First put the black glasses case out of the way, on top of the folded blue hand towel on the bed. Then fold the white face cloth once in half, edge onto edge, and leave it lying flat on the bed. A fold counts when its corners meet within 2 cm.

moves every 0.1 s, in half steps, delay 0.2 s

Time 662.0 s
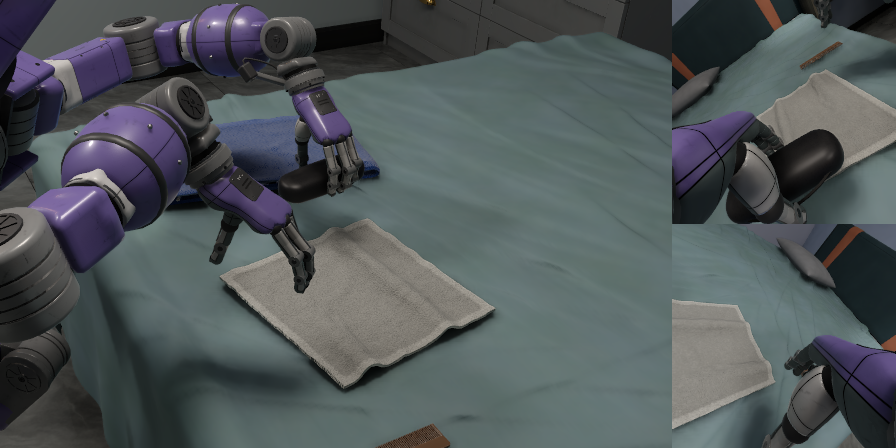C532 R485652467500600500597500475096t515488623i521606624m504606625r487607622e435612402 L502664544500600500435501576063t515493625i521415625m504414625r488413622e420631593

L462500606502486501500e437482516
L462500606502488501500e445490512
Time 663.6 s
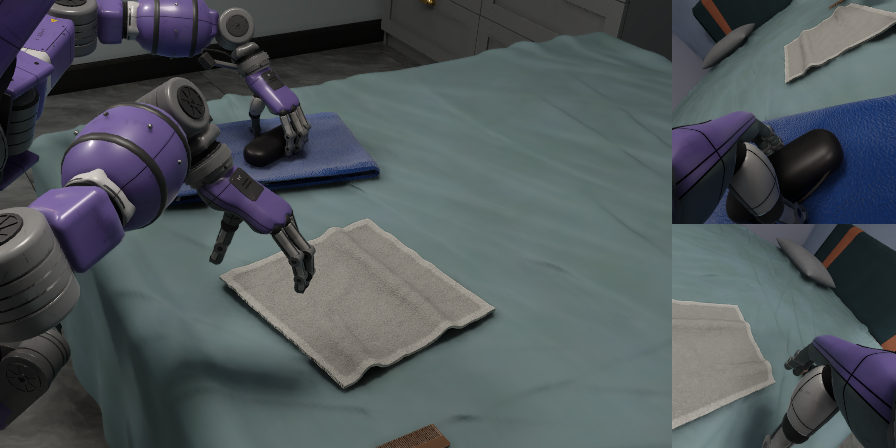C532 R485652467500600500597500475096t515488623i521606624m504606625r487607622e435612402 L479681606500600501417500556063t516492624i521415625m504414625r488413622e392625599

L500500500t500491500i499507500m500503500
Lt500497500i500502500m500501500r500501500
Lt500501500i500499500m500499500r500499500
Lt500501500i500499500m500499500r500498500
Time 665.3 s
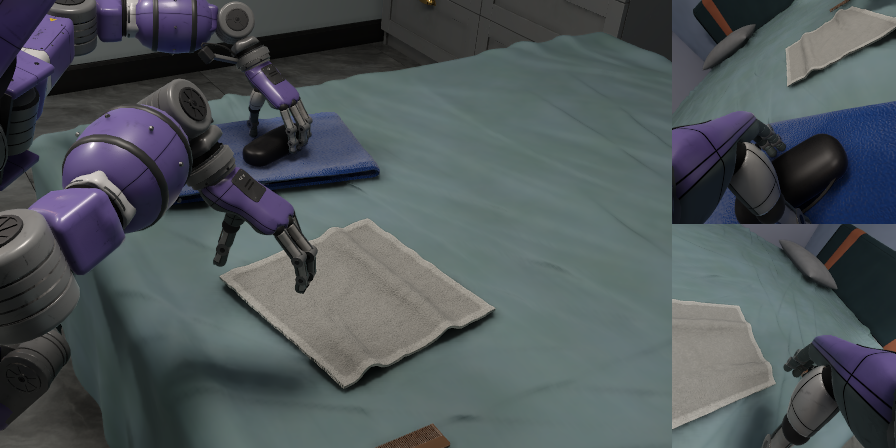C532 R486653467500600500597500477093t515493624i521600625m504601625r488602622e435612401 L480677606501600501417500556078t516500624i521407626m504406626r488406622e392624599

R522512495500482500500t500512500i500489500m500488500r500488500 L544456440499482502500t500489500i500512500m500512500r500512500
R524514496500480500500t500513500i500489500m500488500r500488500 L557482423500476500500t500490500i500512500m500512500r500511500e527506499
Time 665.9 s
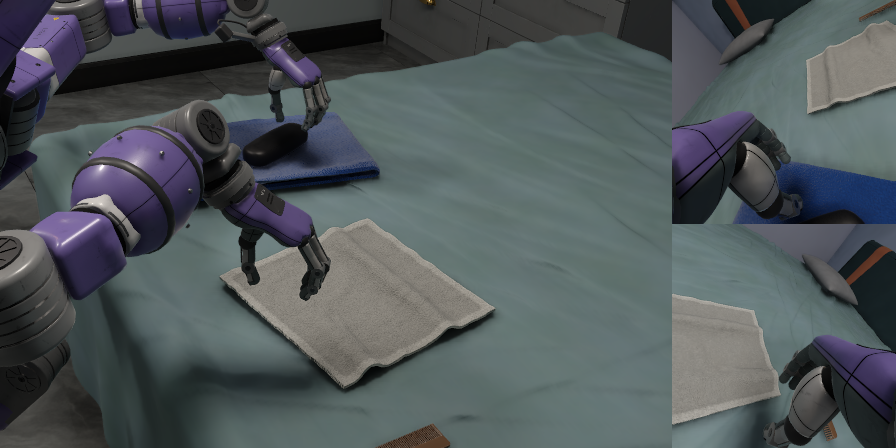C532 R492657465500600499600500495048t515515624i521578626m504579625r488579622e435616398 L491662590500600501410499543037t515480624i521428626m504428626r488427622e398624599

R525514495500480500500t500503500m500498500 L567506405500474500500t501491498i500506499m500504499
R525514495500478500500t500504499i500495499m500497499 L568506406500474500500t500498500i500501500m500501500
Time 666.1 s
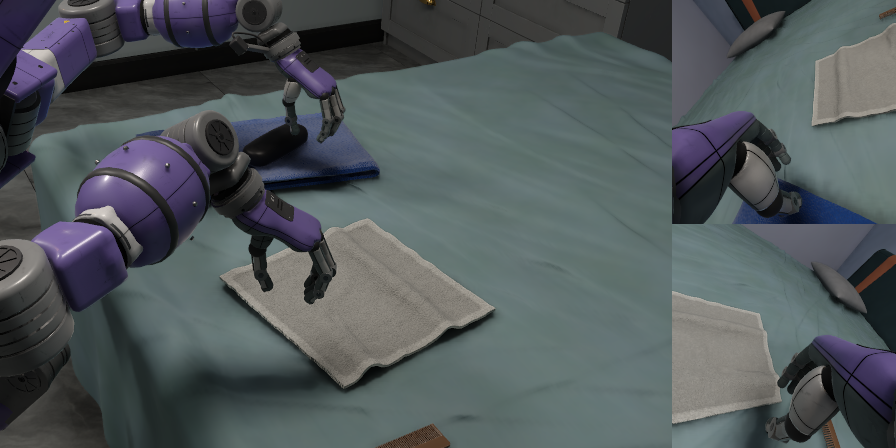C532 R494658465500600500600500503037t515521624i521572626m504572625r488573622e435618397 L498662581500600500406500535035t515479624i521429626m504429626r488428622e404625598

R525514495500478500500t500501500i500499500m500499500 L568506406501474498500i500499500m500499500
R525514495500478500500 L568506406501474498500
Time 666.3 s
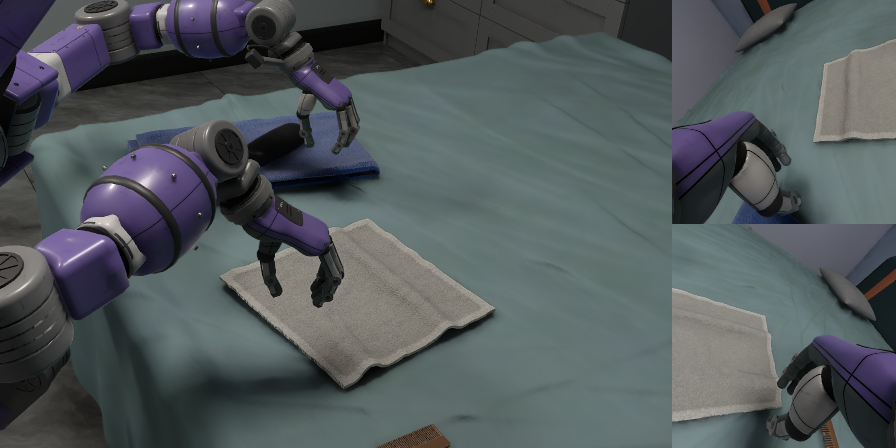C532 R497659464500600499599500510035t515522624i521571626m504571625r488572622e435619396 L505663571499600500403499526031t515477624i521431625m504430625r488429622e411628596

R525514495501480498500t500499500 L565506407498476499500i500498500m500499500e590526449
R524516496503480499500 L568506406498474499500t500501500
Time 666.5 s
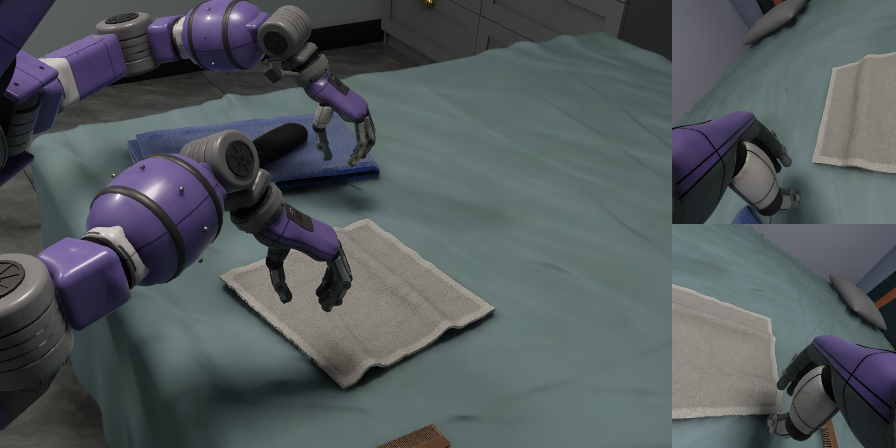C532 R500661464500600499598500518030t515524624i521569625m504570625r488571622e435621396 L512664561499600500401499517029t515475624i521431625m504431625r488429622e421632593

R521514497500478500500 L567504408500474500500
R519512496500478500500 L567506405500474500500
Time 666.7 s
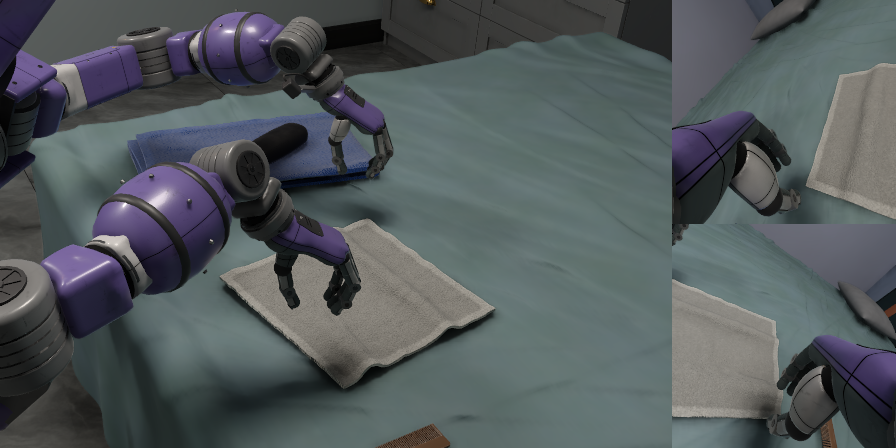C532 R502662463500600499597500526032t515523624i521570626m504570625r488571622e435622396 L519664552499600500400500508031t515476624i521430625m504430625r488429622e430635587

R517514496500478500500 L567508405501476498500
R517514496500480500500 L568508406501476498500
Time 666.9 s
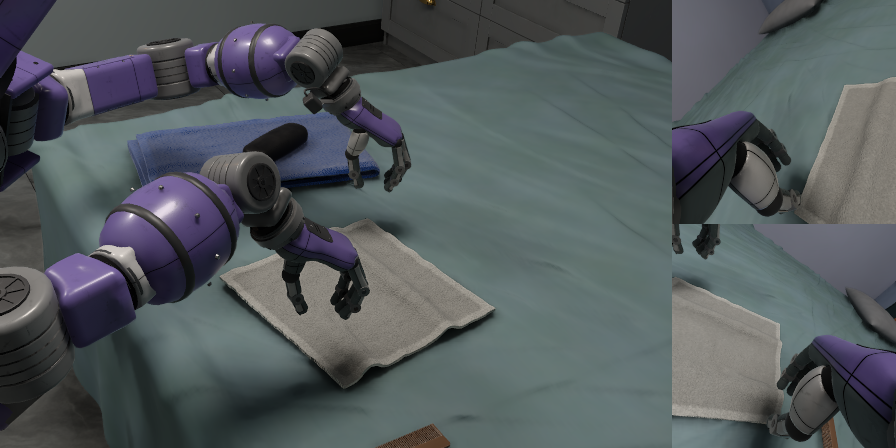C532 R504663463500600500595500531032t515523624i521570626m504570625r488571622e435624396 L524665545500600499400500501032t515476624i521430625m504430625r488429622e439637580

R516512498500480500500 L566506409501476498500
R519518496500482500500 L565506407500474500500
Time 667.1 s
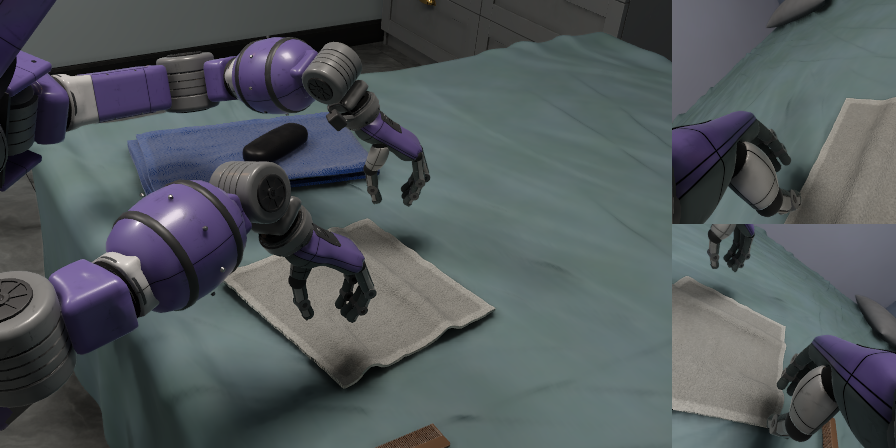C532 R506665463500600500592500540032t515523624i521570626m504570625r488571622e435626396 L533666532499600499400499490032t515477624i521430625m504430625r488429622e448638571

R524524496501486498500 L566506409500474500500e554482380
R529534495501492498500 L564508413501472498500
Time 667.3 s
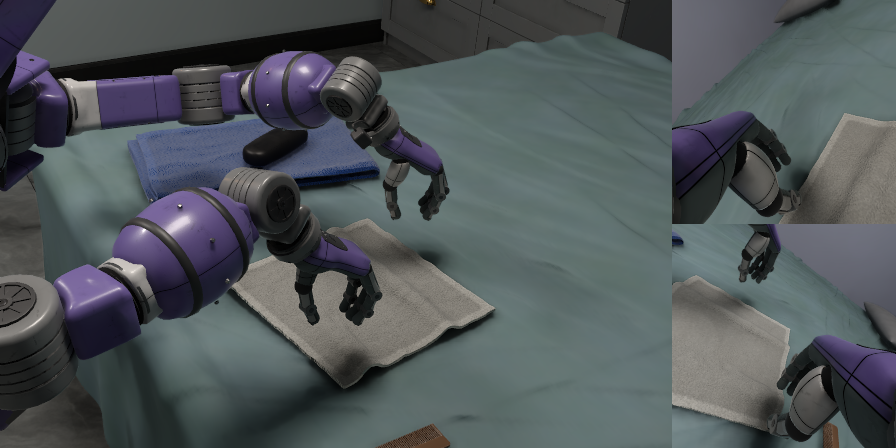C532 R508666462500600499588501547032t515523624i521570626m504570625r488571622e436627396 L539666523499600499402499482032t515477624i521430625m504430625r488429622e456639560

R530540494 L558514421501472498500
R526540493 L551532428501480498500
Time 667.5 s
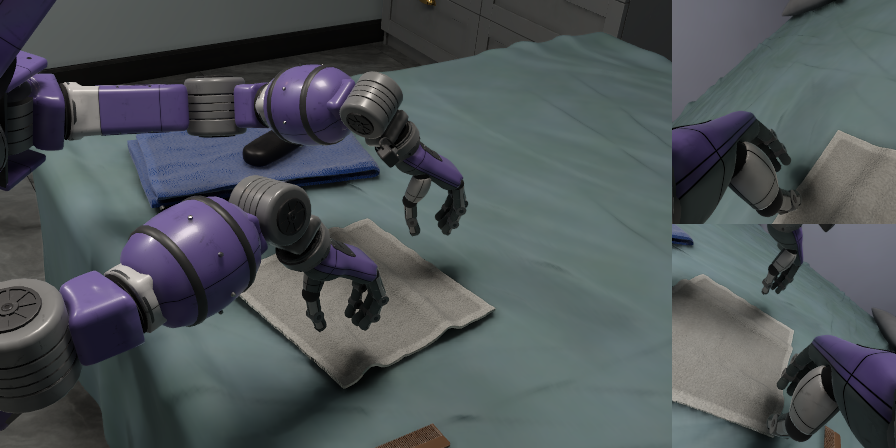C532 R510669462500600500586500551032t515523624i521570626m504570625r488571622e436629397 L546667514499600499404499473032t515477624i521430625m504430625r488429622e462637548

R519536496500500500500 L548550438
R514528497 L535554454
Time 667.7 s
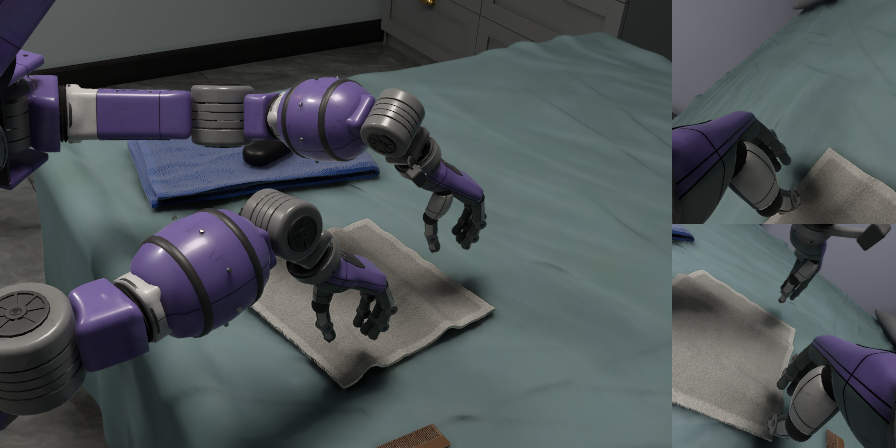C532 R513673461500600500585500553032t515523624i521570626m504570625r488571622e437631399 L552668505499600499407499463032t515477624i521430625m504430625r488429622e466635534

R510520499 L522548469
R506510502 L512532489
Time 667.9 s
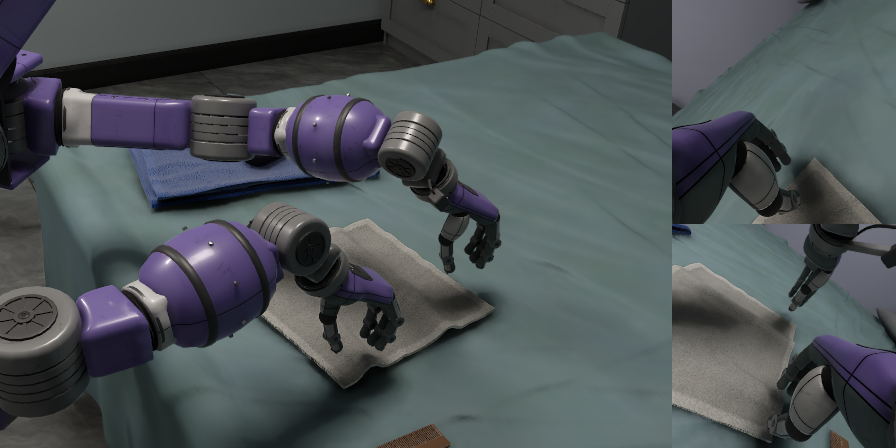C532 R515677461500600500585500553032t515523624i521570626m504570625r488571622e437633401 L557672498499600500409499459032t515477624i521430625m504430625r488429622e467634521

hold
hold
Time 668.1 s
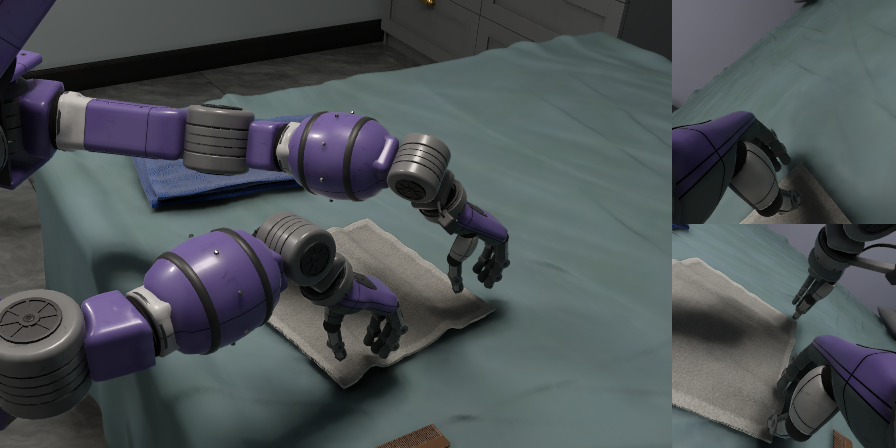C532 R517679461500600500585500553032t515523624i521570626m504570625r488571622e438634401 L559677495499600500409499459032t515477624i521430625m504430625r488429622e466633512

hold
R498500499
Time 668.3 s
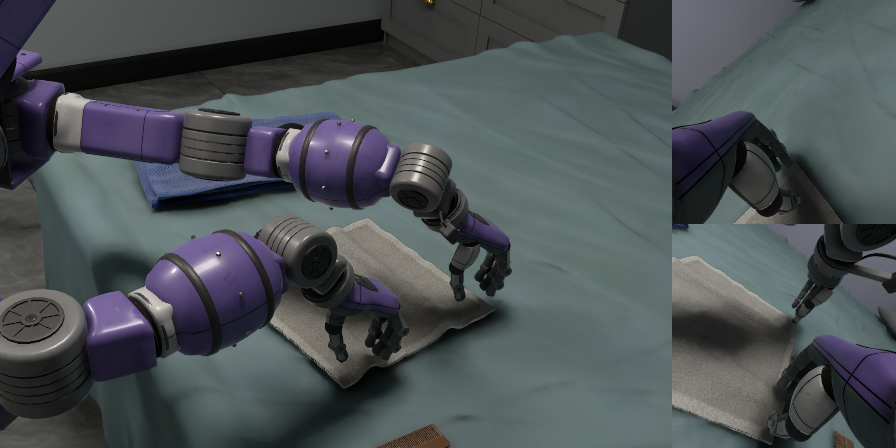C532 R517679461500600500585500553032t515523624i521570626m504570625r488571622e438635402 L560679494500600500409500459032t515477624i521430625m504430625r488429622e466633510

R498512499 L502512501
R500524500 L502526501
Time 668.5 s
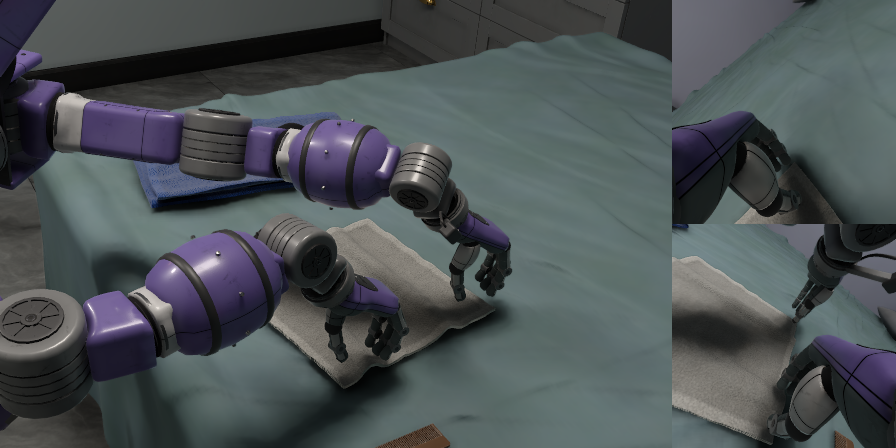C532 R517679461500600500585500553032t515523624i521570626m504570625r488571622e438635402 L560679494500600500409500460032t515477624i521430625m504430625r488429622e466633510

R500532500 L500534500
R499532502 L499534502
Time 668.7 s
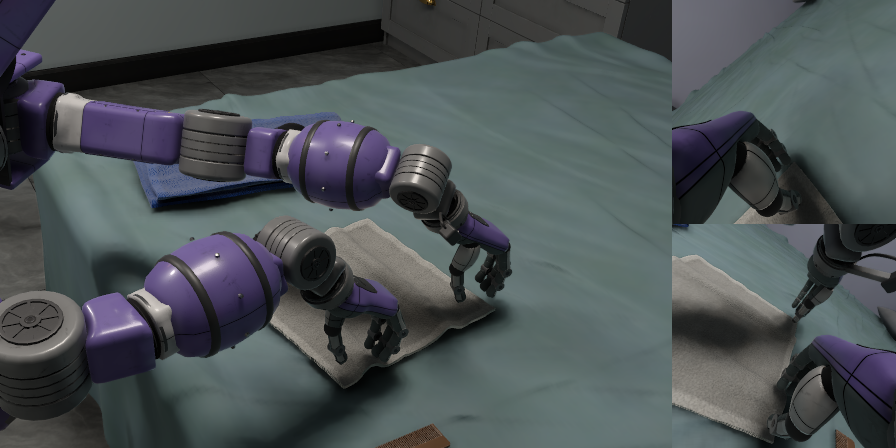C532 R517681461500600500585500553032t515523624i521570626m504570625r488571622e438635402 L560680494500600500409500460032t515477624i521430625m504430625r488429622e466633509

R498526499 L499526502
R500520500 L500520500
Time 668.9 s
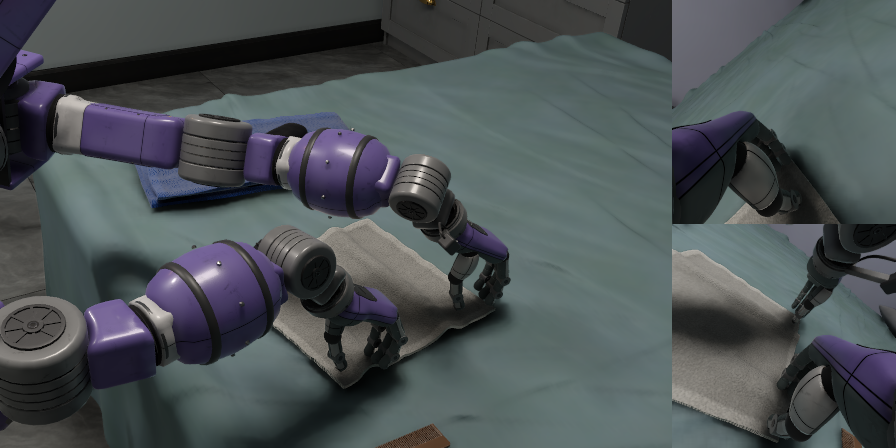C532 R517684461500600500585500553032t515523624i521570626m504570625r488571622e438637402 L560684495500600500408500460032t515477624i521430625m504430625r488429622e466635509

R500512500 L500512500
R500510500 L500510500
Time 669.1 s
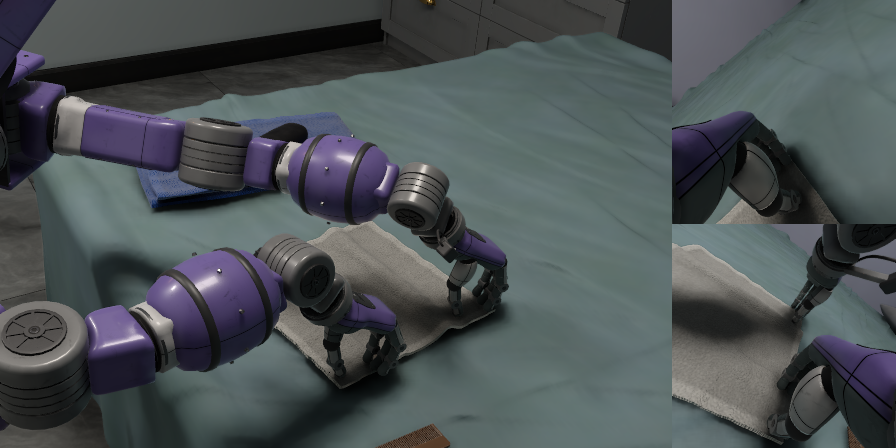C532 R517686461500600500585500553032t515523624i521570626m504570625r488571622e437638402 L560686495500600500408500460032t515477624i521430625m504430625r488429622e466637510

R500512500i500501500
R500510500t500500501
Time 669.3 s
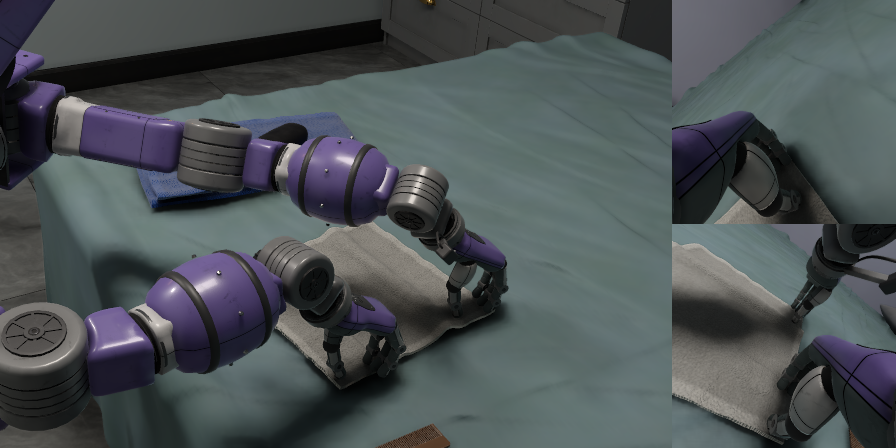C532 R517687461500600500585500553032t515523624i521570625m504570625r488571622e437639402 L560687495500600500408500460032t515477624i521430625m504430625r488429622e465637509

hold
Rt500501501 Li500500501
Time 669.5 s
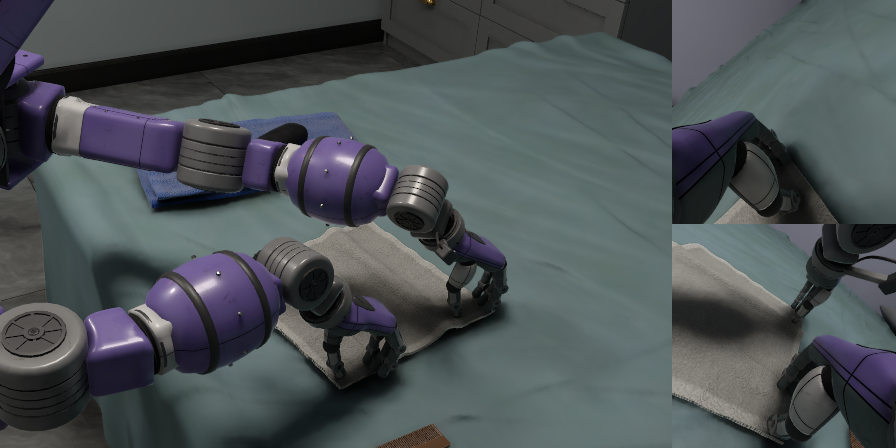C532 R517687461501600500585499553032t515523624i521569625m504570625r488571622e437639402 L560687495500600500408500460032t515477624i521430625m504430625r488429622e465637509

Ri500502500 Lm500499501
Lt500499500
Rt500504500i500499500m500498500r500497500 Lt500497500i500503500m500501501r500502500
Rt500507499i500496500m500495500r500495500 Lt500495500i500507500m500505500r500505500
R500510500r500495500 Lr500505500
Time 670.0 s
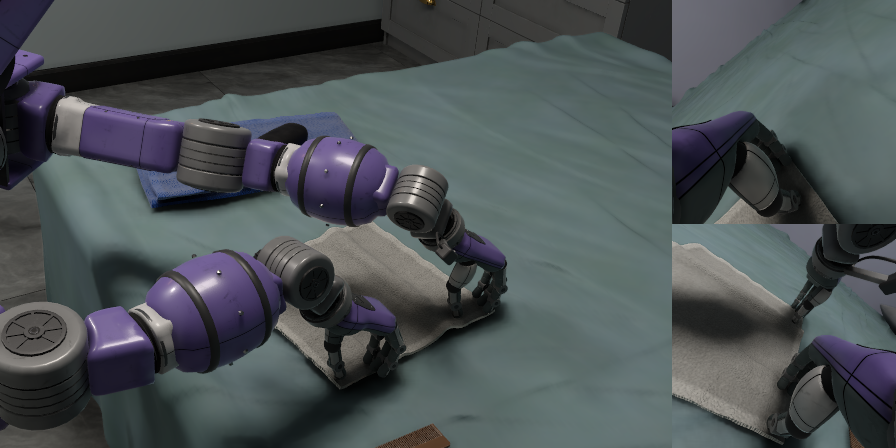C532 R517687461500600500585500553032t515523625i521570625m504570625r488571622e438639402 L560687495501600500408500460032t515477624i521430626m504430625r488429622e465637509

Rt500503499i500495500m500495500r500495500 Lt500495500i500508499m500505500r500505500
Ri500495500m500495500r500495500 Lt500495500i500509499m500505500r500505500
